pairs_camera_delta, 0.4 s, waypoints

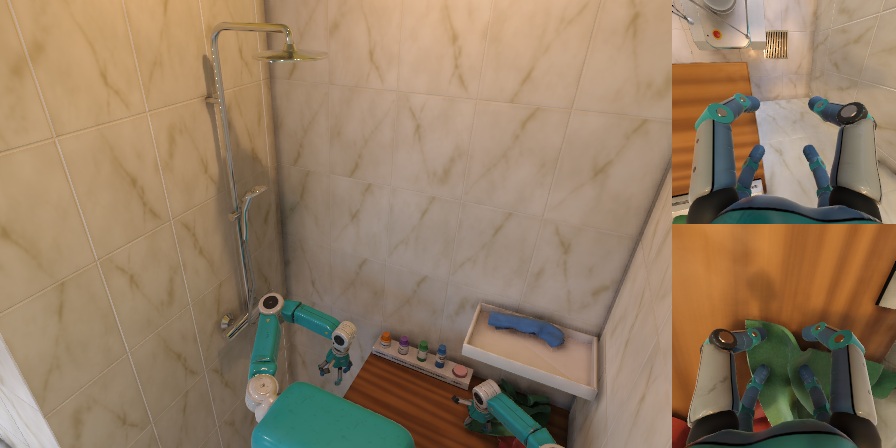R 502 694 1490, 9 71 70, 90 -36 26, 54, tips 0 -34 123, 35 0 123, 0 34 123, -33 0 123. L -8 548 1554, -17 80 57, -95 2 -31, 72, tips 0 43 123, 43 0 123, 0 -43 123, -42 0 123. Base. Camera 1357, 0 -87 -49

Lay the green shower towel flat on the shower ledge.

R: position x=-31 y=+5 z=-6 rotation rx=+0.0 ry=+4.6 rz=+3.0 grip=+2 thumb thumb_x=+0 thumb_y=-2 thumb_z=+1 index index_x=+0 index_y=+0 index_z=+0 middle middle_x=+0 middle_y=+0 middle_z=+0 ring ring_x=-3 ring_y=+0 ring_z=+1 | L: position x=+0 y=+0 z=+0 rotation rx=-0.1 ry=-0.2 rz=+0.1 grip=-1 thumb thumb_x=+0 thumb_y=+0 thumb_z=+0 index index_x=+1 index_y=+0 index_z=+0 middle middle_x=+0 middle_y=+0 middle_z=+0 ring ring_x=+0 ring_y=+0 ring_z=+0
